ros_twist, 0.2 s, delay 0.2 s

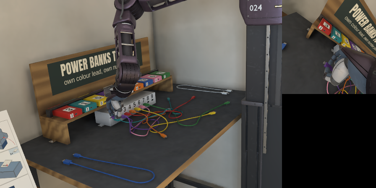R 312 -461 936, 1 0 -100, -33 -94 0, 3, tips 15 28 90, 15 48 91, 5 38 52, -9 35 47, -18 36 43. Base. Camera 1058 238 1322, -76 -58 -29, -59 81 -9

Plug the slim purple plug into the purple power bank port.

twist: {linear: {x: -0.104, y: -0.031, z: 0.027}, angular: {x: 0.00, y: -0.01, z: -0.67}}
gripper: {position: 0.000}
thumb: {thumb_x: 0.000, thumb_y: 0.000, thumb_z: 0.000}
index: {index_x: 0.000, index_y: 0.000, index_z: 0.000}
middle: {middle_x: 0.000, middle_y: 0.000, middle_z: 0.000}
ring: {ring_x: 0.000, ring_y: 0.000, ring_z: 0.000}
little: {little_x: 0.000, little_y: 0.000, little_z: 0.000}
cmd_vel: {linear: {x: 0.000, y: 0.000}, angular: {z: 0.00}}
